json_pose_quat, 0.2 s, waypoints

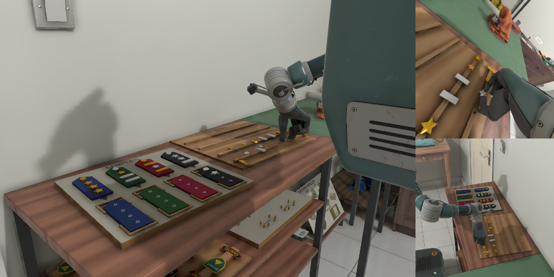R 480 -428 863, -1 0 -100, 4 -100 0, 4, tips 17 32 107, 18 58 108, 7 44 74, -10 41 66, -21 39 60. Base. Camera -37 399 1175, 70 -65 -30, -68 -73 -1
{"arm": {"position": [0.480, -0.428, 0.863], "rotation": [0.001, 1.000, 0.020, -0.003], "gripper": 0.004, "thumb": [0.017, 0.032, 0.107], "index": [0.018, 0.058, 0.108], "middle": [0.007, 0.044, 0.074], "ring": [-0.010, 0.041, 0.066], "little": [-0.021, 0.039, 0.060]}, "base": [0.000, 0.000, 0.000]}

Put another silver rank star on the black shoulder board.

{"arm": {"position": [0.480, -0.428, 0.864], "gripper": 0.000, "thumb": [0.017, 0.036, 0.107], "index": [0.019, 0.053, 0.108], "ring": [-0.010, 0.040, 0.066]}}
